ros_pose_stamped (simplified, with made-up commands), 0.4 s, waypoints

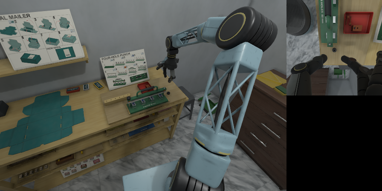R 751 -208 1015, 0 1 -100, 99 11 0, 43, tips 0 -34 175, 30 124 157, 0 32 178, -30 122 159. Camera 18 182 1636, 68 -18 -71, -25 -97 0
pose: {position: {x: 0.7508, y: -0.2081, z: 1.0146}, orientation: {x: -0.668, y: -0.744, z: -0.003, w: 0.001}}
gripper: {position: 0.0426}
thumb: {thumb_x: 0.0000, thumb_y: -0.0340, thumb_z: 0.1754}
index: {index_x: 0.0303, index_y: 0.1242, index_z: 0.1572}
middle: {middle_x: 0.0000, middle_y: 0.0319, middle_z: 0.1779}
ring: {ring_x: -0.0303, ring_y: 0.1224, ring_z: 0.1591}

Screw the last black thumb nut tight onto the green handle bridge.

pose: {position: {x: 0.7597, y: -0.2471, z: 0.9409}, orientation: {x: -0.602, y: -0.798, z: -0.003, w: -0.002}}
gripper: {position: 0.0424}
thumb: {thumb_x: 0.0000, thumb_y: -0.0333, thumb_z: 0.1753}
index: {index_x: 0.0303, index_y: 0.1238, index_z: 0.1577}
middle: {middle_x: 0.0000, middle_y: 0.0329, middle_z: 0.1781}
ring: {ring_x: -0.0303, ring_y: 0.1256, ring_z: 0.1559}
